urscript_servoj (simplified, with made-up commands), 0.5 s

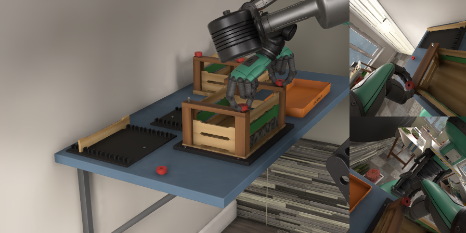R joints 91 32 -113 91 120 -89 -128, 354 -128 157, -1 0 -100, -100 -1 1, 20, tips 15 30 124, 24 63 125, 6 65 125, -10 43 56, -22 42 51. L joints 70 35 -96 122 44 -115 145, 354 122 158, 0 0 -100, -51 -86 0, 20, tips 16 -29 124, 24 -63 125, 6 -64 125, -10 -43 56, -22 -42 51. Torso joints 354. Base. Camera -284 1435 667, 51 -79 -35, -84 -54 -3
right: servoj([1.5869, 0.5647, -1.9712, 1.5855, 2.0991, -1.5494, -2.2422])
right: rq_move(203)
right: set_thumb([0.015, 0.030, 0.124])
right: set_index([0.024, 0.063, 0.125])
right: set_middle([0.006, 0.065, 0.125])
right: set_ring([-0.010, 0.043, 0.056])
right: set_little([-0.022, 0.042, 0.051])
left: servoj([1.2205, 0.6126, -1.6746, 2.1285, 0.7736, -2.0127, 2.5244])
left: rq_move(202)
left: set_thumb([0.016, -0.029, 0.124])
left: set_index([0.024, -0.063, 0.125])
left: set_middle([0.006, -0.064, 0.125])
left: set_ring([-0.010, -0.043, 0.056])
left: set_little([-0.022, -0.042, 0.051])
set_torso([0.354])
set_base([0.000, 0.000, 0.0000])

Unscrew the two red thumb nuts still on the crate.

right: servoj([1.5760, 0.7526, -1.9542, 1.6845, 2.1916, -1.2860, -1.8421])
right: rq_move(165)
right: set_thumb([0.015, 0.022, 0.124])
right: set_index([0.024, 0.073, 0.125])
right: set_middle([0.006, 0.072, 0.125])
right: set_ring([-0.010, 0.043, 0.058])
right: set_little([-0.022, 0.041, 0.052])
left: servoj([1.3906, 0.7989, -1.8912, 2.3282, 0.5560, -1.6505, 2.0777])
left: rq_move(166)
left: set_thumb([0.015, -0.021, 0.124])
left: set_index([0.023, -0.071, 0.125])
left: set_middle([0.006, -0.071, 0.125])
left: set_ring([-0.010, -0.041, 0.058])
left: set_little([-0.022, -0.041, 0.052])
set_base([0.000, 0.000, 0.0001])
